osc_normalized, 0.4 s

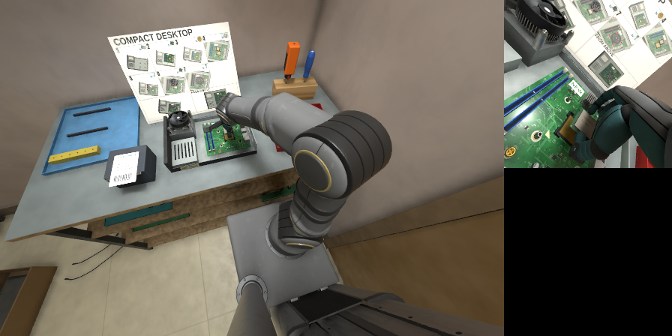R 466 106 44, 0 0 -100, 100 -1 0, 21, tips 14 16 91, 14 61 92, 5 38 54. Base. Camera 4 140 534, 48 -14 -86, -28 -96 0

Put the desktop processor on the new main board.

[-0.010, -0.003, -0.151, 0.014, 0.021, -0.001, 0.86, 0.000, 0.000, 0.000, 0.000, 0.000, 0.000, 0.000, 0.000, 0.000, 0.000, 0.000, 0.000]
